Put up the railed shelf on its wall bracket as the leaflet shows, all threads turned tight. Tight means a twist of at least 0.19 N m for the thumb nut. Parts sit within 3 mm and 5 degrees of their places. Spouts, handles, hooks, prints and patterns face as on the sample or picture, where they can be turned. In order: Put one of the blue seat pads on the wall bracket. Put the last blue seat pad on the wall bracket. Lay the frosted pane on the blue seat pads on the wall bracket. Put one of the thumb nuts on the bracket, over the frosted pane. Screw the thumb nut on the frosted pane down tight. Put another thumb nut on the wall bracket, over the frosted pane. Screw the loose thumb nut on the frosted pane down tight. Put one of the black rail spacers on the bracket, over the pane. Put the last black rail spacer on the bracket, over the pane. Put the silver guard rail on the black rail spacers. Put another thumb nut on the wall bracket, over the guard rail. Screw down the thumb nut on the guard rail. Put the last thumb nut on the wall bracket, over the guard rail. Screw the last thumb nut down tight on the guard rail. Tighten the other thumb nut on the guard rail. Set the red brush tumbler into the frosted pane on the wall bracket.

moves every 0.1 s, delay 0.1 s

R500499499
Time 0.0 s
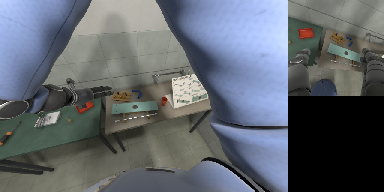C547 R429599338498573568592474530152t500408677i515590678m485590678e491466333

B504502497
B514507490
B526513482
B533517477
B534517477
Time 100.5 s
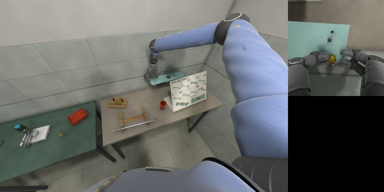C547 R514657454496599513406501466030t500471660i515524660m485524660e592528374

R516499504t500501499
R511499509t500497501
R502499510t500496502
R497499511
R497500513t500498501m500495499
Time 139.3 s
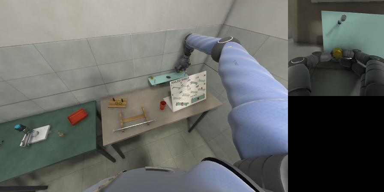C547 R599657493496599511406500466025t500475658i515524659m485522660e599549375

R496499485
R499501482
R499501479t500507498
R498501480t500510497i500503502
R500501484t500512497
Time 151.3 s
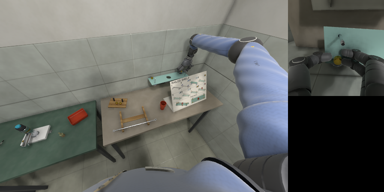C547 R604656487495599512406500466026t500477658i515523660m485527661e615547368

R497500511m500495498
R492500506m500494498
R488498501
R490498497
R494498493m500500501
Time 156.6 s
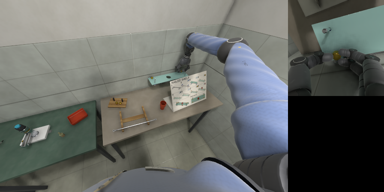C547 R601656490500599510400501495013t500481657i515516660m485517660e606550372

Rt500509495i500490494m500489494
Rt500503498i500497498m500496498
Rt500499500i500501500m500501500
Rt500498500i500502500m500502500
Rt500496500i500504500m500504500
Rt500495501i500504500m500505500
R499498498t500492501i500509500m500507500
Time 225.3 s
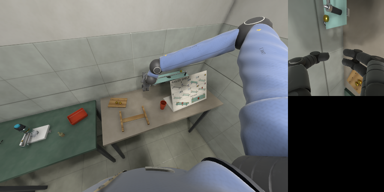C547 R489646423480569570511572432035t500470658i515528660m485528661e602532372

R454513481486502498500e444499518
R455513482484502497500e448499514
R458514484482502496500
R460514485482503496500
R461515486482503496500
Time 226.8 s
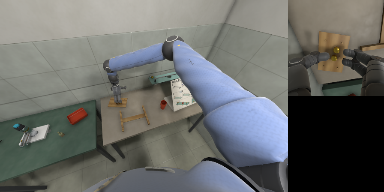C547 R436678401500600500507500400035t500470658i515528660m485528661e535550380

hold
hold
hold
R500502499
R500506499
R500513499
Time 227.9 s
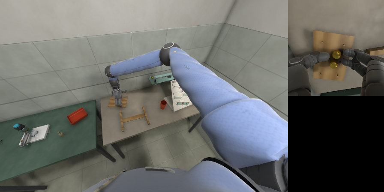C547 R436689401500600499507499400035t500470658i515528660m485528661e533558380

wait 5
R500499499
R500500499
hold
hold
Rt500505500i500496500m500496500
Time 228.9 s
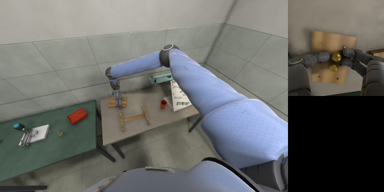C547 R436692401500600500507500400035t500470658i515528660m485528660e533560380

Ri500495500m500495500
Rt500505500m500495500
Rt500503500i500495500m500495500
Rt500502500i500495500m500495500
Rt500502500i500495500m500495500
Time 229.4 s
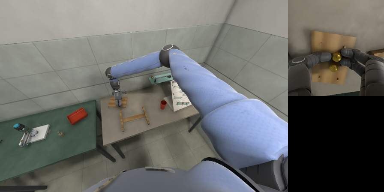C547 R436692401500600500507500400022t500476658i515521660m485521660e533560380

Rt500503500i500495500m500495500
Rt500504500i500495500m500495500
Rt500499500i500495500m500501500
Ri500495500m500501500
Rt500501499i500500499m500498499
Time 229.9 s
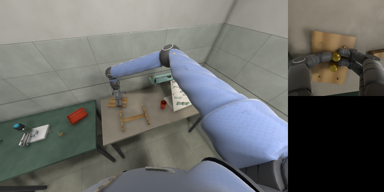C547 R436692401500600500507500400017t500477659i515516660m485518660e533560380

Rt500505498i500500499m500496499
hold
Ri500498499
Rm500496499
hold
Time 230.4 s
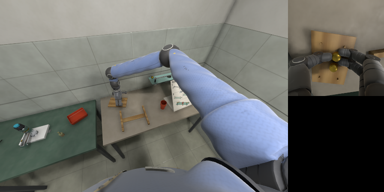C547 R436692401500600500507500400016t500478658i515516660m485518660e533560380

hold
R500494500
R502487501
R508478502501501500500
R514471504503501501500
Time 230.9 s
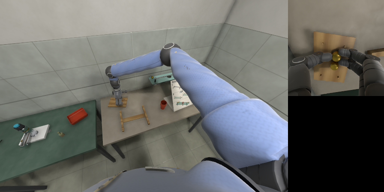C547 R437688402500600500507500400016t500478658i515516660m485517660e534558380

R520469507507504503500
R523472507511506505500t500504498i500497499m500496498e541481503
R523476506514508507500t500505498e544484502
R521480506515508508500m500495498e543491500
R521482507515508508500e542493498
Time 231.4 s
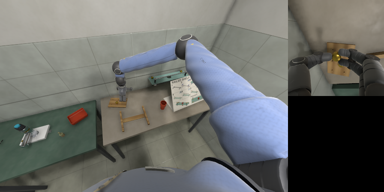C547 R448676406492598520495519402015t500479658i515515660m485517660e553550382

R522484506515508508500
R522481508515508509500
R524484507514508510500
R524484507514507511500
R525485507514507511500
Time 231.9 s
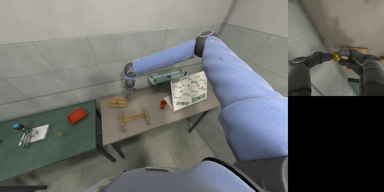C547 R462663413479584550473544414015t500479658i515516660m485517660e580545380

R526484508513507511500e545506491
R526483510512507511500e546506488
R530481512509508511500e551508484
R534480513504509511500e553506482
R534479514497508508500e544494483
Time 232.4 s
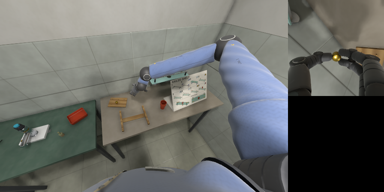C547 R478654420473569567451550428015t500479658i515516660m485517660e605548373

R532479514490508505500e533485484
R528480514485508502500e521482489
R527482514483508500500e512481493
R525483512482507499500e507482495
R525483512482507498500e502481497
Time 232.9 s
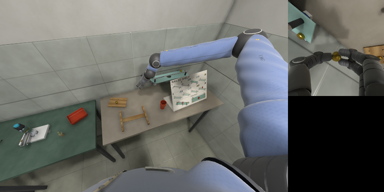C547 R493645427477582553440531427015t500479658i515516660m485517660e615540368

R525485512482508497500
R524485512482508496500
R524486512483508495500
R523486512483508495500
R523487512483509495500e479484507
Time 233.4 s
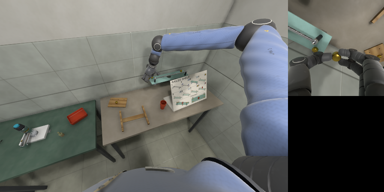C547 R507639434488596527430511429015t500479658i515516660m485517660e614531367

R524487512483508494500e473474507
R524487512486507494500e471467505
R524487512489506495500e477474503
R519489509493504497500e487488502
R512494505e493497502
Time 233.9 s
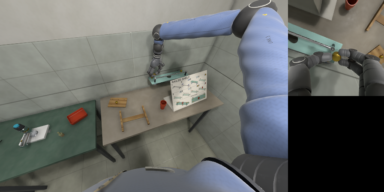C547 R522633441498600502422499438015t500479658i515516660m485517660e603517369

R506497501e496501502
R501498499500500499500
hold
hold
R499502499
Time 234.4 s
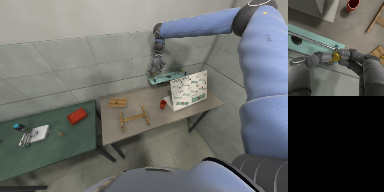C547 R523632441499600501421500438015t500479658i515516660m485517660e602517369

R499507498500500499500
R499513498
R499515498
R499512498501500500500
R499508498501501500500
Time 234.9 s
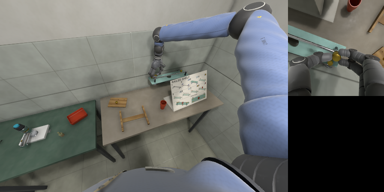C547 R523639441500600501421500438015t500479658i515516660m485517660e602520370

R499506498501502500500
R499505498500503500500
R499502499500508500500
R499499499500512500500
R499499498500515500500
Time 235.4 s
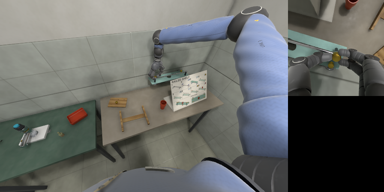C547 R523642441500600501416501446015t500479658i515515660m485517660e602523371

R499499498500517500500t500503499m500495497
R499499498500517500500t500502500i500499499m500496498e498505502
R499499498500516500500
R499499498500513500500t500503499e497500501
R499499498500509500500
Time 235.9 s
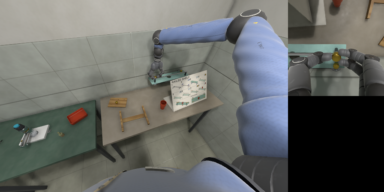C547 R523642441500600501404500473015t500478659i515515659m485517660e602525371

Rt500504499i500498500m500495498
Ri500498499
Rt500504498
hold
Rm500496498
Rt500501500i500499500m500499500
Rt500499500i500501500m500501500
Rt500498500i500503500m500502500
Rt500496500i500504500m500503500
Rt500495500i500505500m500504500
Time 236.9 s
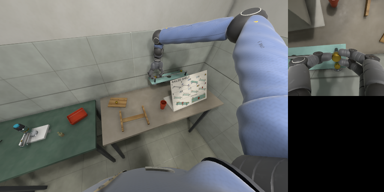C547 R523642441500600501402500478017t500477659i515516659m485518660e602524371

R499499499i500506501m500505500
Rt500499500
Rt500501500m500502500
Rt500502500i500502500
hold
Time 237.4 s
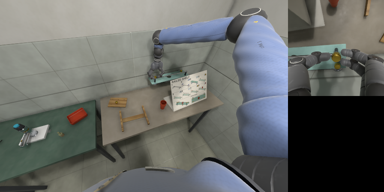C547 R523642441500600501402500478026t500474659i515523660m485524660e602524371

R499497499502493500500i500501500
R498497500503487500500
R491497503502490501500e491497503
R484498505e482500507
R488498500500499500500
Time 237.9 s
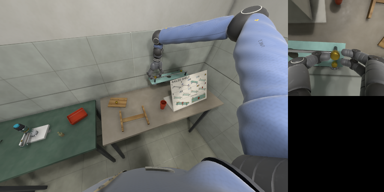C547 R520642443499600503406500466029t500472660i515523660m485524660e600522371

R495498491
R500498485t500505498
R500498483t500507498
R500498482t500509497
R501497485t500510496
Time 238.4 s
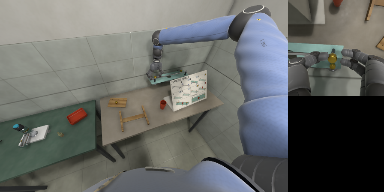C547 R521642438499600503406500465031t500470661i515523660m485524660e602522370

R511497495t500509496
R521498504
R517499509t500499500
R505499512t500496502
R497500514m500494498
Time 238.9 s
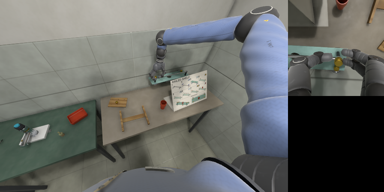C547 R527641440499600503406500465027t500478657i515523660m485531662e608523369

R495500514m500490497e484501507
R493499513m500489496
R490497510t500499500m500491497
R484498503
R481498495i500494498m500501501
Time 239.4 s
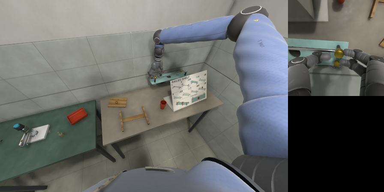C547 R522642445499600503406500465025t500475659i515526661m485520659e600523371

R487498489m500503501
R497498486i500499500
R500498483m500502501
R500498482t500506499
R499498483t500508497
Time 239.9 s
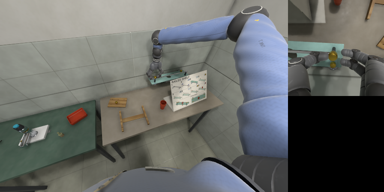C547 R520642438499600503406500465031t500469660i515523660m485523660e603523370

R501499486t500509497
R511498495t500508497e509499496
R521498503t500506498
R517498509t500501500
R505500512t500497501
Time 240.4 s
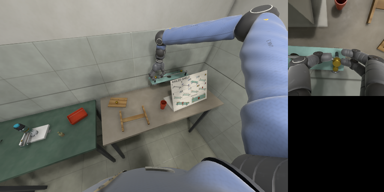C547 R527641438499600503406500465025t500479657i515523660m485529662e608522368

R498501514
R495501514m500490497
R494500513m500490496
R490498510i500499500m500491497
R484498503i500496499
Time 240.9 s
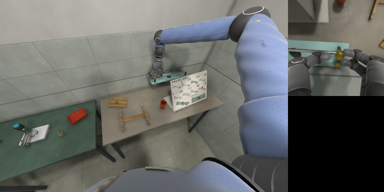C547 R525642444499600503406500465028t500475658i515528661m485523659e603523370

R481499495i500494498m500501501
R487498489m500503501
R496497486i500499500e503500499
R500498483m500502501e506500498
R500499481t500506498e508500497
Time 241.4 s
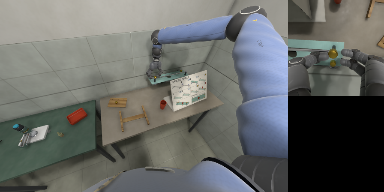C547 R520642441499600503406501465030t500470660i515523660m485522660e600523370

R499499482t500508497
R501499486t500509497
R512498495t500508497
R521498504t500506498
R517499510t500500501
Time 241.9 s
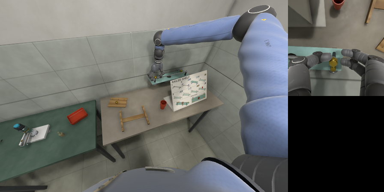C547 R525642436499600504406501465023t500478657i515523660m485523660e607522369

R504499511t500497501
R498500514m500493498
R495501514m500490497
R494500513m500489496
R492498510i500499500m500491497
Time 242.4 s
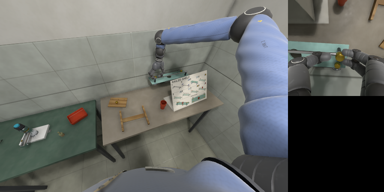C547 R525642443499600503406500465028t500475658i515528661m485524660e604523370

R492499499i500495499
R494499488m500501500
R497498488i500495498m500503501
Ri500498499m500504501e499499500
Ri500500499
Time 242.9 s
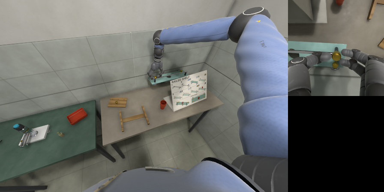C547 R523642441499600504406500465024t500475658i515523660m485522659e603523370

Ri500501500
hold
hold
R491498503
R484498506
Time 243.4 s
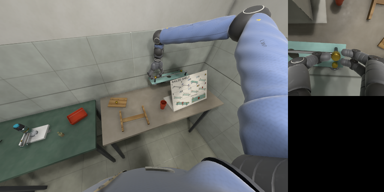C547 R521641442499600503406500466027t500474659i515523659m485523660e601522371

R488498500499500500500
R495499491
R500499484t500505499
R500499481t500507498
R499499482t500509498
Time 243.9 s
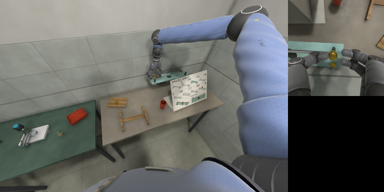C547 R520641438499600502406500466032t500469660i515523660m485523660e602522370

R501499486t500511497
R511499495t500510497
R521499504e512500495
R517499510t500499500
R504498512t500496501
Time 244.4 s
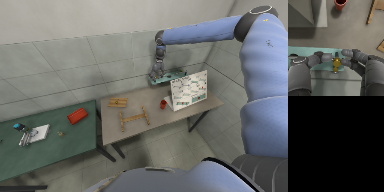C547 R527641438499600502406500465024t500480657i515523660m485529661e608522368

R497500514m500494499
R495501514t500497501m500491498
R494500512m500490498
R491499510i500499501m500492498
R485500504i500495500m500497499
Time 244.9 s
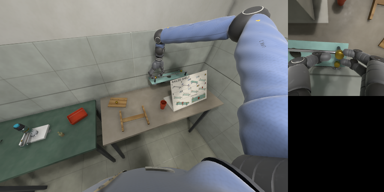C547 R524641445499600502406500465027t500475659i515528661m485521660e602523371

R481499496m500501500
R486498489m500503501
R496497486i500499500
R501499483e509501497
R500499481t500506498i500501500m500501500e508500497
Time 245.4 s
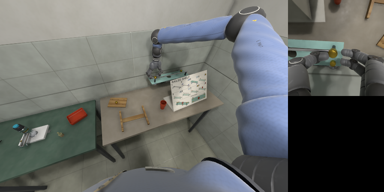C547 R520641440499600503406500465031t500469660i515523660m485523660e601523370

R499499482t500508497
R501499486t500509497
R511499495t500509497
R521499504t500507498
R517499509t500501500
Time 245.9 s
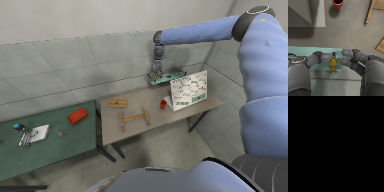C547 R524641436499600503406500465023t500478658i515524660m485524660e606522369

R505498511t500497501
R497499514t500496501m500494499
R495500515m500491498
R493500513m500490497e486502506
R490499510m500491497e485501506
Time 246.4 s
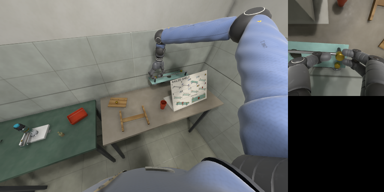C547 R525642444499600502406500465028t500476658i515528661m485524660e603523370

R484499503i500495499m500497499e485502506
R481499495i500494498m500501500e488503505
R487498489m500503501e497501501
R497498486i500499500
R500499483
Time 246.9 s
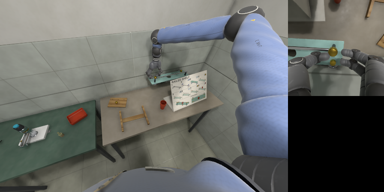C547 R520641442499600503406500465029t500471660i515523660m485522660e599522371

R499498482t500506498
R499499482t500508498i500501500
R501499486t500509497
R511499495t500509497
R521499504
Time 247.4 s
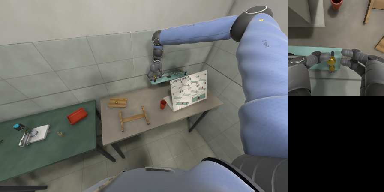C547 R522641436499600503406500466025t500476658i515524660m485523660e605522370

R517500509t500500501
R505499512t500497501
R497499514t500496501m500494499
R495500514m500491498e486501506
R493500513m500490497e485501506
